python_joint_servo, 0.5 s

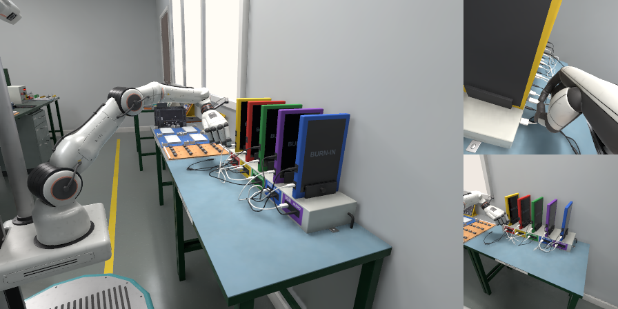R joints -26 43 54 -89 126 89, 728 115 110, 25 -20 -95, -24 -96 14, 0, tips 23 56 154, 26 75 157, 9 64 89, -15 61 79, -31 59 72. Torso joints 272. Base. Camera 174 -911 452, 47 83 -30, 88 -48 2
arm.servo_j([-0.452, 0.755, 0.935, -1.555, 2.196, 1.549])
arm.gripper.move(0.000)
arm.move_thumb(0.023, 0.056, 0.154)
arm.move_index(0.026, 0.075, 0.157)
arm.move_middle(0.009, 0.064, 0.089)
arm.move_ring(-0.015, 0.061, 0.079)
arm.move_little(-0.031, 0.059, 0.072)
torso.move(0.272)
base.move(0.000, 0.000, 0.000)

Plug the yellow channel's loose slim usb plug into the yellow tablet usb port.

arm.servo_j([-0.445, 0.806, 0.849, -1.584, 2.230, 1.495])
arm.move_thumb(0.028, 0.080, 0.140)
arm.move_index(0.032, 0.050, 0.140)
arm.move_ring(-0.015, 0.062, 0.079)
arm.move_little(-0.031, 0.060, 0.073)
